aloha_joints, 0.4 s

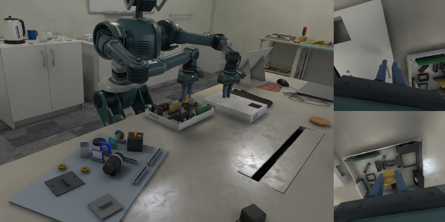R joints 76 18 -79 105 -101 99 87, 385 -9 127, -1 1 -100, -3 -100 -1, 29. L joints 85 47 -91 97 85 -86 24, 483 226 104, 1 1 -100, -44 -90 -1, 16. Torso joints 332. Base. Camera 1093 -1048 578, -57 72 -40, 76 64 7
[1.477, 0.820, -1.585, 1.695, 1.488, -1.496, 0.425, 0.14, 1.334, 0.309, -1.386, 1.839, -1.755, 1.729, 1.523, 0.26, 0.332, 0.000, 0.000, 0.000]

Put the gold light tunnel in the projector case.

[1.477, 0.820, -1.585, 1.695, 1.487, -1.495, 0.425, 0.14, 1.311, 0.323, -1.406, 1.852, -1.781, 1.708, 1.523, 0.23, 0.332, 0.000, 0.000, 0.000]
